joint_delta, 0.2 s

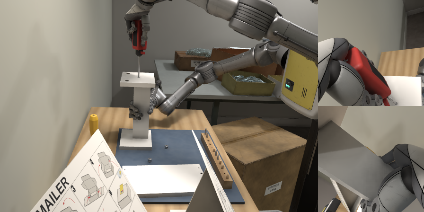R joints 49 46 -70 80 23 25 130, 716 -64 155, -16 99 -3, 99 16 -1, 22, tips 15 28 131, 25 71 132, 7 60 133, -10 68 128. L joints 108 27 -71 57 112 -66 -3, 740 -98 430, -7 -5 -100, -51 86 -1, 35, tips 14 -25 133, 26 -76 135, 5 -76 135, -11 -47 60. Torso joints 683. Base. Camera 805 1023 590, -13 -93 -35, -99 12 6

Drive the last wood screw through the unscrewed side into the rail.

R499499501500500499499485t493538485i499486497m499495498r500496499 L489497497502498504488486t506453479i497525492m500525489r500500500 T499 B500500500
